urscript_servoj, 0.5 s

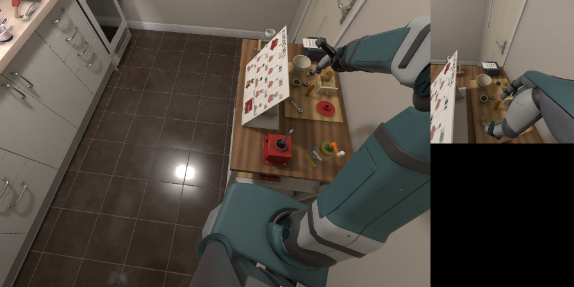R joints -4 19 111 7 36, 641 69 1171, 15 36 -92, 91 -41 -1, 35, tips 15 13 124, 15 81 125, 6 44 74. Torso joints 767. Base. Head 24 66. Camera -5 197 1695, 37 16 -91, 40 -92 0
servoj([-0.0642, 0.3337, 1.9398, 0.1292, 0.6199])
rq_move(162)
set_thumb([0.015, 0.013, 0.124])
set_index([0.015, 0.081, 0.125])
set_middle([0.006, 0.044, 0.074])
set_torso([0.767])
set_base([0.000, 0.000, 0.0000])
set_head([0.4143, 1.1496])

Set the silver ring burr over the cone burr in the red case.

servoj([-0.0480, 0.6648, 1.7077, 0.0073, 0.6643])
rq_move(161)
set_thumb([0.016, 0.012, 0.124])
set_base([0.000, 0.000, 0.0002])
